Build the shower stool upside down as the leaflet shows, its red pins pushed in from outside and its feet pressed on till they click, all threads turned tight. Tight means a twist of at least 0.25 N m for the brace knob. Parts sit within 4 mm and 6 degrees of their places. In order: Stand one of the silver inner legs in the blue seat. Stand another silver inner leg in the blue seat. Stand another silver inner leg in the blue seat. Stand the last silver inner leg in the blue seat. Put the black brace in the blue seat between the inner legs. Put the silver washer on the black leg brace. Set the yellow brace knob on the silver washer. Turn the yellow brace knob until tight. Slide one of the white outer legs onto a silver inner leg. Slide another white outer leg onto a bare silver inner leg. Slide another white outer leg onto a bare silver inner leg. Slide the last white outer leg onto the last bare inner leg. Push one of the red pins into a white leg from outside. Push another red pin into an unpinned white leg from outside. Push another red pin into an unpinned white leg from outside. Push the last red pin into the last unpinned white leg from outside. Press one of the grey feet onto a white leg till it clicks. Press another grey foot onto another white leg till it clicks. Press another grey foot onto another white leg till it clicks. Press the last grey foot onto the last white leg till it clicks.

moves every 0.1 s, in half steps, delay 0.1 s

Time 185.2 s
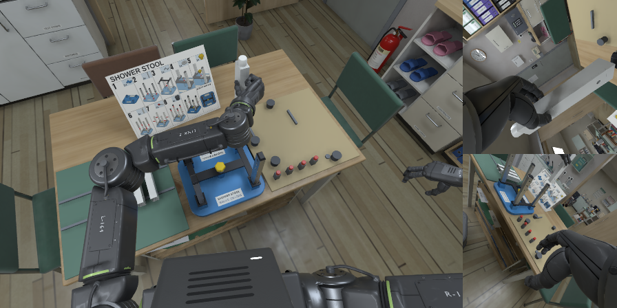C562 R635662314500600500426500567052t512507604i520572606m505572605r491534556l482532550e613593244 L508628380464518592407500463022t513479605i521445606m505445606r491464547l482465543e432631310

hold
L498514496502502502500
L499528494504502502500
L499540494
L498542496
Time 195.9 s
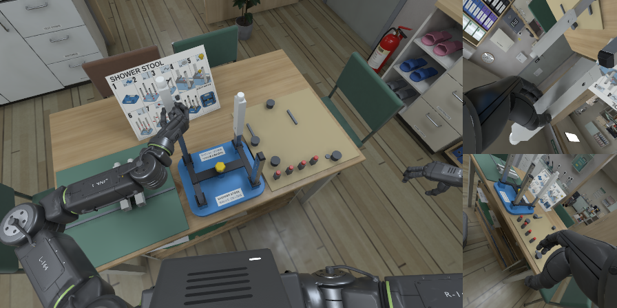C562 R635662314500600500426500567052t512507604i520572606m505572605r491534556l482532550e613593244 L457635360464498593407499464022t513479604i520444605m505445606r492465547l482465543e384646281

L498532498507500507500
L498538498
L498544498502500502500
L498558496e499526490
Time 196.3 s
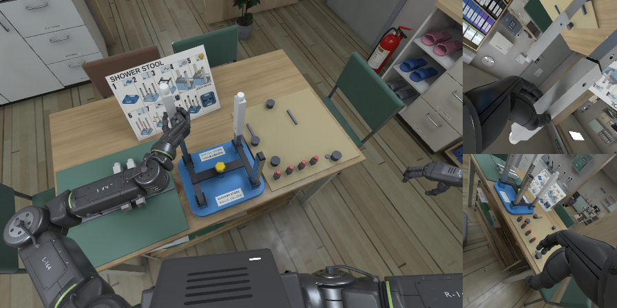C562 R635662314500600500426500567052t512507604i520572606m505572605r491534556l482532550e613593244 L457641360464494593407498464022t513479604i520444605m505445606r492464547l482465543e384650280

L498574498
L496586498
L496590498
L498588496
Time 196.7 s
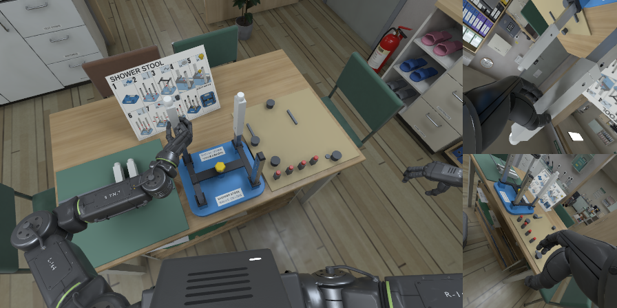C562 R635662314500600500426500567052t512507604i520572606m505572605r491534556l482532550e613593244 L457655360464494593407497464022t513479604i520444605m505445606r492464547l482465543e384657277

L498582496
L498564496
L498544498
L498522498
